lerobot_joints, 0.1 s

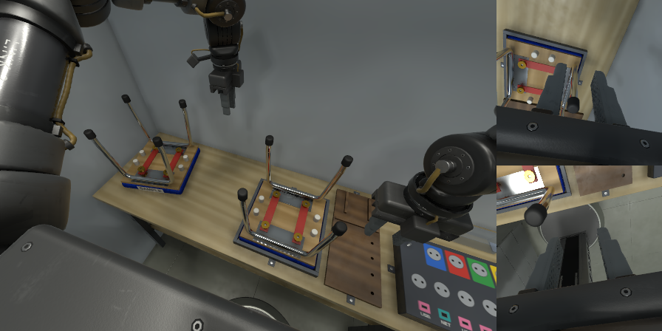R joints 123 27 -104 143 -67 19 29, 349 -177 375, 0 0 -100, -6 -100 0, 40. L joints 122 21 -126 81 -71 34 -125, 601 250 410, 0 -1 -100, 100 -2 0, 29. Torso joints 822. Base. Camera 124 25 754, 61 21 -76, 32 -95 0
{"right_j1.pos": 122.9, "right_j2.pos": 27.2, "right_j3.pos": -104.1, "right_j4.pos": 142.8, "right_j5.pos": -67.3, "right_j6.pos": 18.8, "right_j7.pos": 28.9, "right_grip.pos": 37, "left_j1.pos": 122.5, "left_j2.pos": 20.9, "left_j3.pos": -126.4, "left_j4.pos": 80.6, "left_j5.pos": -71.4, "left_j6.pos": 33.6, "left_j7.pos": -125.3, "left_grip.pos": 27, "t1.pos": 821.8, "forward.pos": 0.0, "left.pos": 0.0, "turn_left.pos": 0.0}

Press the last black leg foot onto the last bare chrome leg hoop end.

{"done": true}
